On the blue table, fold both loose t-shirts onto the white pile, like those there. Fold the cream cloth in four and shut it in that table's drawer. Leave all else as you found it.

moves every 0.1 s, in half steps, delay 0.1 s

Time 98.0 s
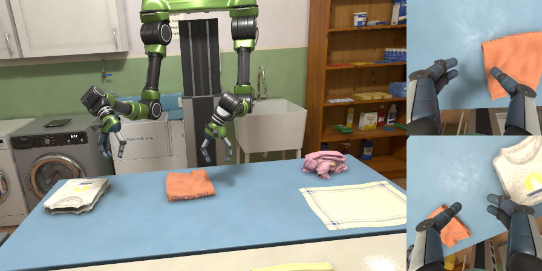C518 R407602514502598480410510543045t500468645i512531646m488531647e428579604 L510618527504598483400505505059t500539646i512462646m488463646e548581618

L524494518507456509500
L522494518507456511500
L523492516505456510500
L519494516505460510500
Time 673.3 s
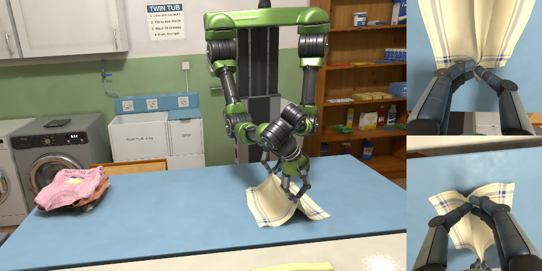C518 R569628464498600496400498491000t500489644i512499646m488499646e534590547 L564628519496600499401496491000t500510646i512494647m488494646e620606592

R500446502496500500500 L500444500
R500444502 L500446502
R500444502496500500500 L502446502
R500444502 L502444502498500502500
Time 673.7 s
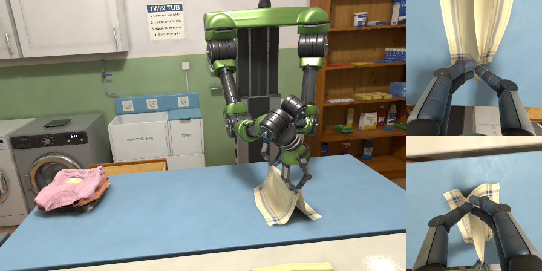C518 R569620464499600494400498491000t500489644i512499646m488499646e534589546 L564620519496600498401496491000t500510646i512494647m488494646e619605589

R500444502496500498500 L502444502
R502444504 L502444502
R502446502496500498500 L502446502
R502452502 L502452502
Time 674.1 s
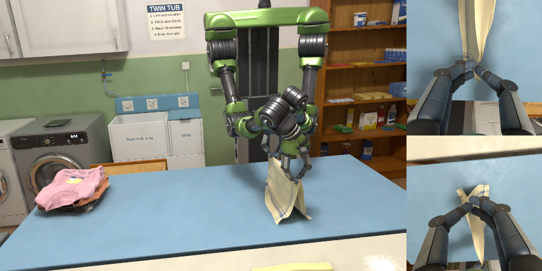C518 R569611464500600492400499491000t500489644i512499646m488499646e534588545 L564611519495600497401495491000t500510646i512494647m488494646e617604586

R500458502 L502460502
R500468502498500500500 L500468502
R500476504 L500476502498500500500
L500484502
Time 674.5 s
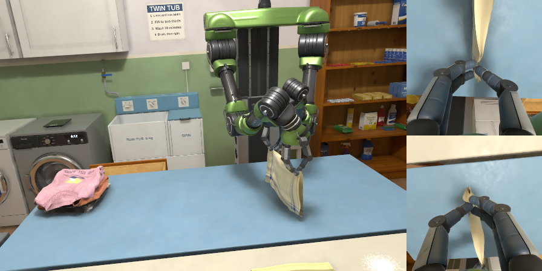C518 R569605464500600491400499491000t500489644i512499646m488499646e534587543 L564605519495600497401495491000t500510646i512494647m488494646e615603583

hold
R502496502
hold
hold
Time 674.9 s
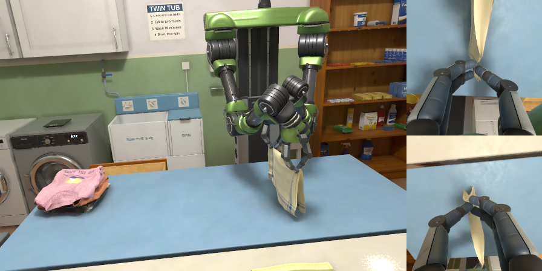C518 R569604464500600491400499491000t500489644i512499646m488499646e534586543 L564604519495600497401495491000t500510646i512494647m488494646e615603583

hold
R500498502
hold
hold
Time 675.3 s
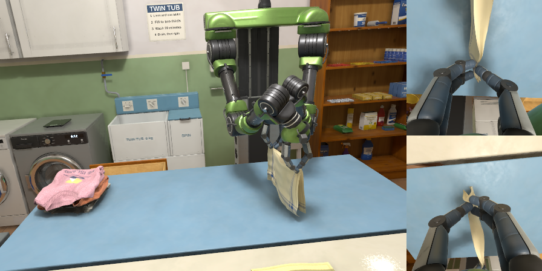C518 R569604464500600491400499491000t500489644i512499646m488499646e534586543 L564604519495600497401495491000t500510646i512494647m488494646e615603583

hold
hold
hold
hold
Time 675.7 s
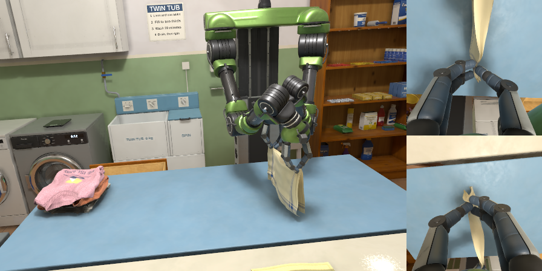C518 R569604464500600491400499491000t500489644i512499646m488499646e534586543 L564604519495600497401495491000t500510646i512494647m488494646e615603583

hold
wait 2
R508500503498500500500 L508502503500500502500
R516504504498500502500 L516506504
R526510505496500504500 L526512505502500502500
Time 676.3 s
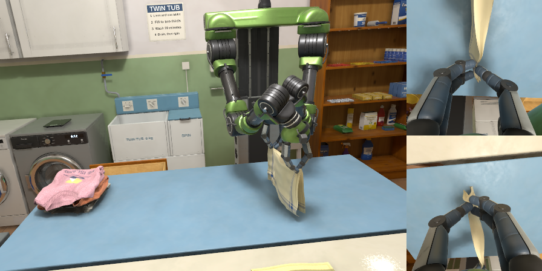C518 R569604464500600490400499491000t500489644i512499646m488499646e535587543 L565604519495600497401495491000t500510646i512494647m488494646e616603583

R536514506495500506500 L533516508502500502500
R542518507495500508500 L539520508502500502500
R544518507 L542520507500500504500
R543520509497500506500 L543522509500500504500
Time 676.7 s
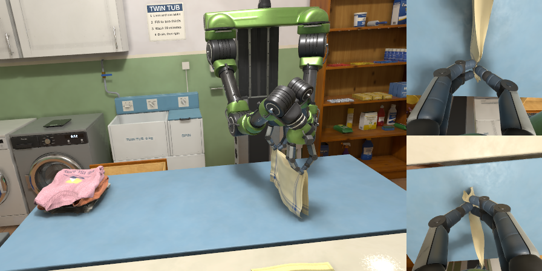C518 R575606464497599488400496491000t500489644i512499646m488499646e538587545 L570607520494600497401493491000t500510646i512494647m488494646e619604586

R541520509 L543522509500500504500
R541522511498500504500 L541522511500500504500
R541522511498500504500 L541522511500500504500
R539524510499500506500 L539524510499500506500
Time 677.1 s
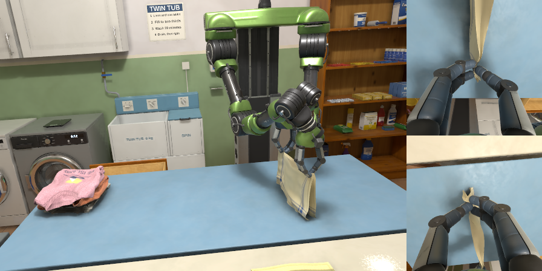C518 R581610465494599487401493491000t500489644i512499646m488499646e541587546 L576610521491600497401491491000t500510646i512494647m488494646e623606591

R539524508 L539526508499500506500
R537526508499500506500 L537528508499500506500
R537528508 L535530508499500506500
R535530508500500504500 L535530508499500506500
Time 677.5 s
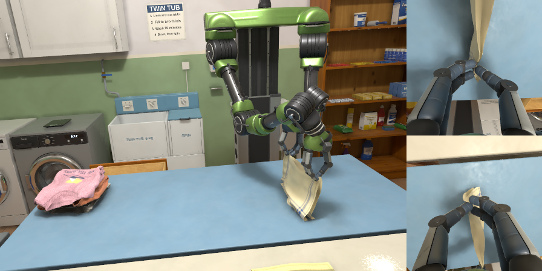C518 R588614466491599487401490491000t500489644i512499646m488499646e544587547 L583614522488599497401488491000t500510646i512494647m488494646e627607596

R535530508500500504500 L535532508499500506500
R533530510498500504500 L533532510499500506500
R533530508497500506500 L533532508499500506500
R533532510 L533532508499500506500
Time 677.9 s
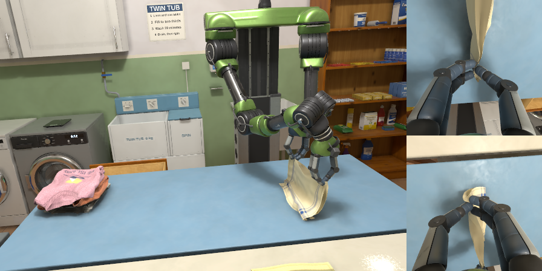C518 R593619467489599487401488491000t500489644i512499646m488499646e547587548 L588620523484599497402484491000t500510646i512494647m488494646e629608602

R533532508500500504500 L533532508499500506500
R531532507500500504500 L533532510499500506500
R533532508500500504500 L531532509
R531532507500500504500 L531534507500500504500
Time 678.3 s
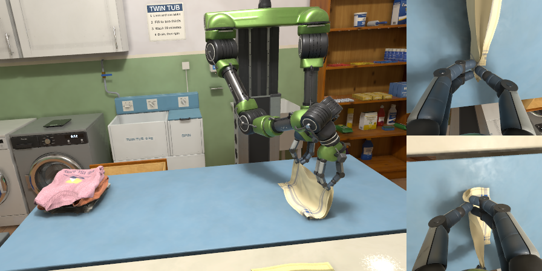C518 R599625468486598487402485491000t500489644i512499646m488499646e550586549 L594625524481598496402481491000t500510646i512494647m488494646e630609606

R531532507500500504500 L531534507499500506500
R531532507500500504500 L531534507499500506500
R531532507498502504500 L531534507499500506500
R531532509498500504500 L531534507499500506500
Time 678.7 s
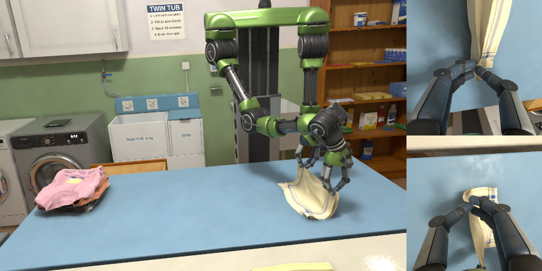C518 R604630469484598487402483491000t500489644i512499646m488499646e553585549 L599631524478597496403477491000t500510646i512494647m488494646e631609610

R531534509497500506500 L529534507
R529534507 L529534507499500506500
R531534507500500504500 L529534507
R530532505500500504500 L529534507499500506500
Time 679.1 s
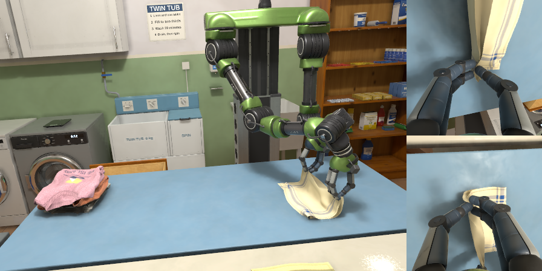C518 R609636470481597486402480492000t500489644i512499646m488499646e556584549 L604636525475597496404474491000t500510646i512494647m488494646e631609613

R529532507500500504500 L529534507
R531532507500500504500 L531534507499500506500
R533532508500500504500 L533532508
R534528506498500504500 L535530508499500506500
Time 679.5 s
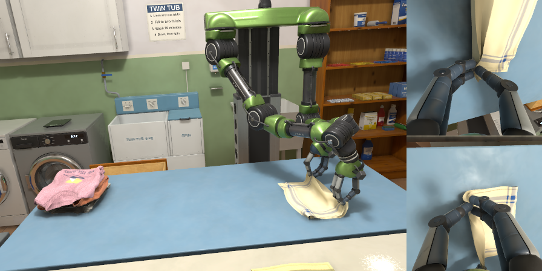C518 R614641471479597486403477492000t500489644i512499646m488499646e560581548 L609642526472596496405471491000t500510646i512494647m488494646e631609615

R533528508498500504500 L533528508
R531522507 L531524507500500504500
R527518507500500502500 L527518507500500504500
R522512504500500502500 L522514504
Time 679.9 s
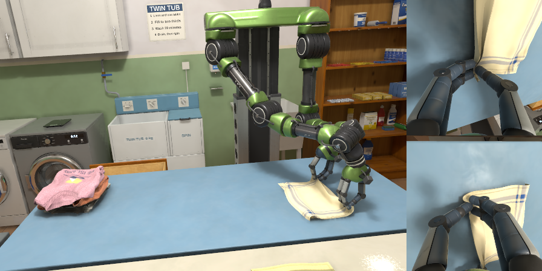C518 R619646472476596486403475492000t500489644i512499646m488499646e564577547 L614646527469595496405469491000t500510646i512494647m488494646e630609615

R516508504 L516510504
hold
hold
hold
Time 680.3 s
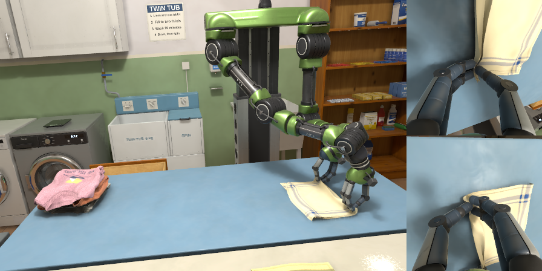C518 R622648472475596486404474492000t500489644i512499646m488499646e566574546 L617648527468595496406467491000t500510646i512494647m488494646e630609615

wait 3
R496498502
L496498502
R494498501
hold
L496498502500500502500
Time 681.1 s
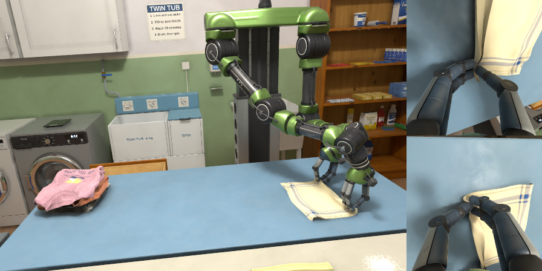C518 R622648472476596486404474492000t500489644i512499646m488499646e566575546 L617648527468595496406468491000t500510646i512494647m488494646e630609615

hold
hold
hold
R500498504t500522488i500485491m500485491 L502496502498500498500t500476486i500519490m500517491
R499498506500502502500t500506496i500503498m500502498 L504494502t500493494i500502496m500501497
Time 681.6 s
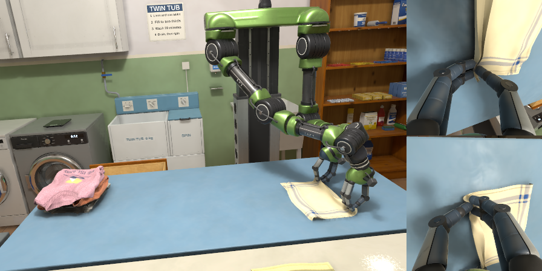C518 R622648472476596486404474492000t500489644i512499646m488499646e566575546 L617648527467594496406467491000t500510646i512494647m488494646e630609615

R501496506t500487500i500521501m500521501 L504492502t500513499i500483499m500483500
R502494504t500480501i500527501m500527501 Lt500521500i500479500m500478501
R502492502500500500500t500478502i500528501m500528501 L502494502t500524502i500476501m500476501
R502492502t500488501i500517500m500517500 L502494502t500514501i500486501m500486501
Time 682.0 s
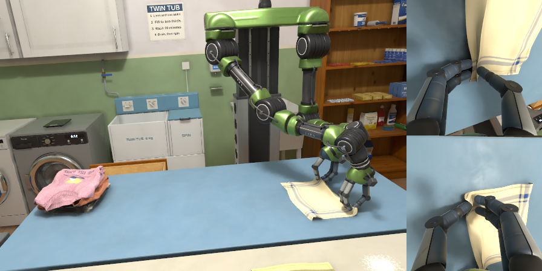C518 R622647472474596486404473493024t500477645i512518646m488518646e566574546 L617647527468595495406468491026t500523645i512480646m488479646e630609615

R502492502i500507500m500508500 L502492502t500505500i500494500m500494500
R502492502m500502500 L502492502m500499500
R502494502 L502494502t500499500
R502494502 L502494500
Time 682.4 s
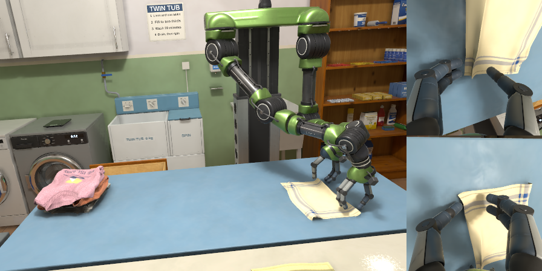C518 R623646472475596486404473493043t500469645i512529646m488530646e567574546 L618646527468595495406468491044t500531645i512470646m488470647e630609615

R502494502 L502494500
R502492502 L502494500
hold
L500496502
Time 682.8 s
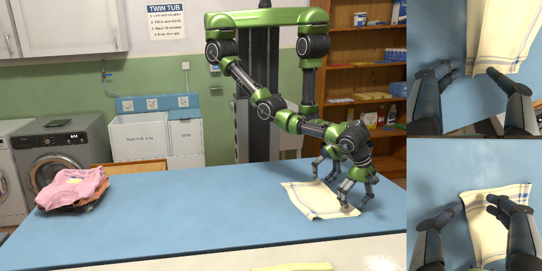C518 R623646472475596486404473493043t500469645i512529646m488530646e567574546 L619646527468595495406468491043t500531645i512470646m488470646e630609615

hold
hold
hold
R502484504 L502486502
R506470505 L504470504
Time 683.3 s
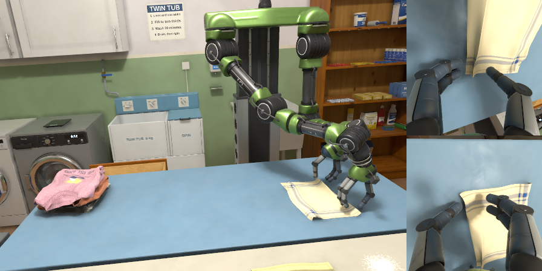C518 R624645472475596486404473493043t500469645i512529646m488530646e567574546 L619645527468595495406468491043t500531645i512470646m488470646e630609614

R506448505500500498500 L508450503
R504436504500502498500 L512436503502498498500
R488436503501512492500 L512436501505488494500
R468446501499522488500 L510446499509476491500
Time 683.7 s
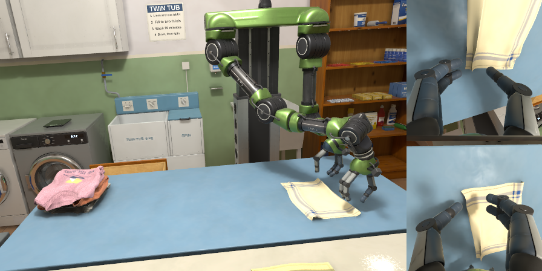C518 R625636473476596486403475494043t500469645i512529646m488530646e566575547 L621636528469595495406468490043t500531645i512470646m488470646e631609613

R444460500500530484500 L506460497511468489500
R426468500500532484500 L505468494511466489500
R415476501500530484500 L503476494511466489500
R411480500500530484500 L503480492511468489500
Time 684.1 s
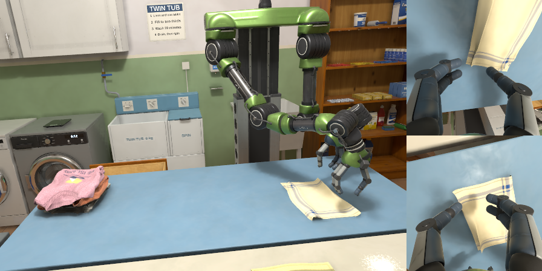C518 R615631472483598489402484510043t500469645i512529646m488530646e558584550 L622631527475597496408475471043t500531645i512470646m488470646e631609613

R411486502500530484500 L501486490511466489500
R413492507500534484500 L499490488509464489500
R414496515502534486500 L496494485509462489500
R415498523504536486500 L494496481507460489500
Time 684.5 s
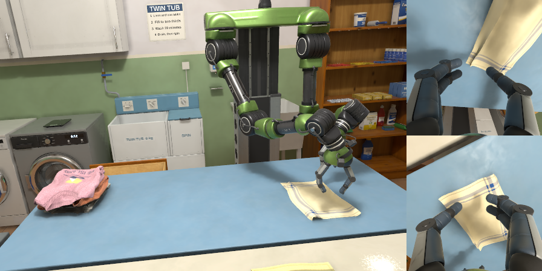C518 R601629473490599492404493528043t500469645i512529646m488530646e548592556 L623629525482598498414483452043t500531645i512470646m488470646e631609613

R418498533504534486500 L492498477505460489500
R423498540504536486500 L491498471505460489500
R433498547504536486500 L490498467505460489500
R444500550505536489500 L488498462505458489500
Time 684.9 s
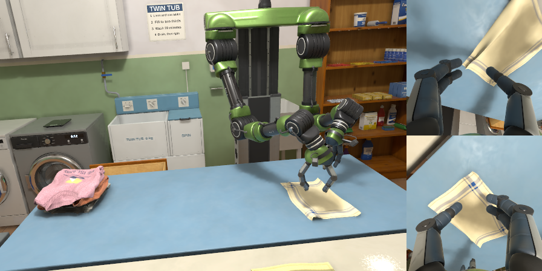C518 R589629479497600495411500546043t500469645i512529646m488530646e540599564 L622629520488599499426490434043t500531645i512470646m488470646e631609612

R460502552505534490500 L486500458503458488500
R474502553505534494500 L485502452503458488500
R486504559504532498500 L482506444503458490500
R491508563504532500500 L480508440501458490500
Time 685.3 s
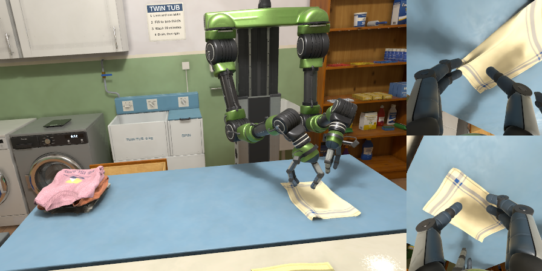C518 R584630487501600498421502562043t500469645i512529646m488530646e535603573 L620630513495600500443497418043t500531645i512470646m488470646e631609607

R493510562504528500500 L478508441501464490500
R496510554502524500500 L480506447499470492500
R499508544502518500500 L482506458499476494500
R501506532502514500500 L487504468498482496500
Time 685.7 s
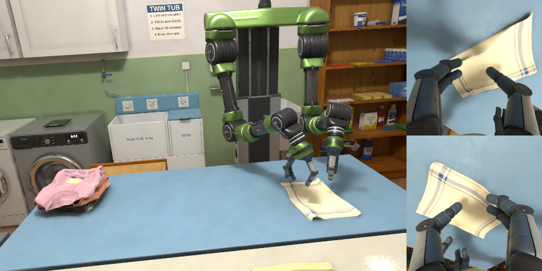C518 R583631496500600499431501572043t500469645i512529646m488530646e533605581 L617631504499600500459500409043t500531645i512470646m488470646e630608600

R500502522 L492502481
hold
L498500498500498500500
hold
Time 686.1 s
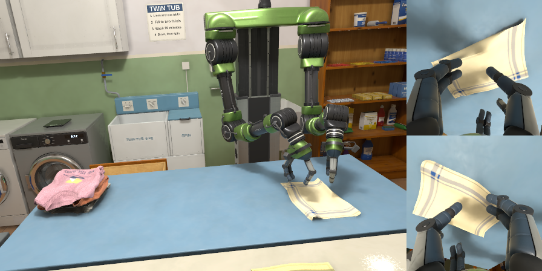C518 R583632498500600500434500575043t500469645i512529646m488530646e532606582 L616632501500600500463500407043t500531645i512470646m488470646e630608597

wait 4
R502500500
hold
hold
R500498502
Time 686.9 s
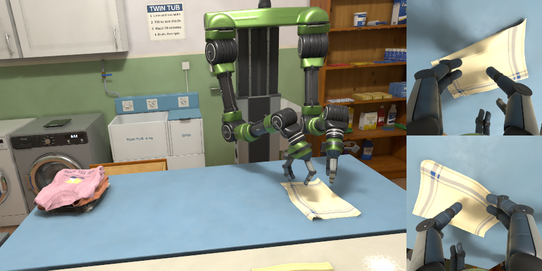C518 R584632498500600500434500575043t500469645i512529646m488530646e532606582 L616632501500600500463500407043t500531645i512470646m488470646e630608597

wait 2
R500506502 L502506502
R502514502 L502514502
R504528502498500500500 L502528500
R504536502 L502536500
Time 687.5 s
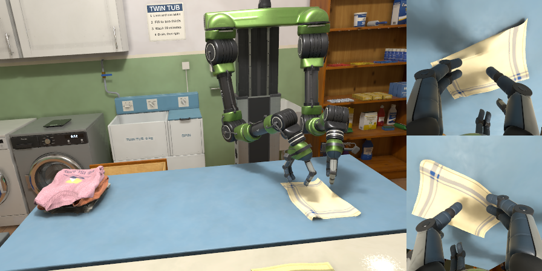C518 R584634498500600500434500575043t500469645i512529646m488530646e532606583 L616634501500600500463500407043t500531645i512470646m488470646e630608598

R504542502 L502542500
R506544503498500498500 L502544500
R506546503 L502546498
R506546503498500498500 L502546498
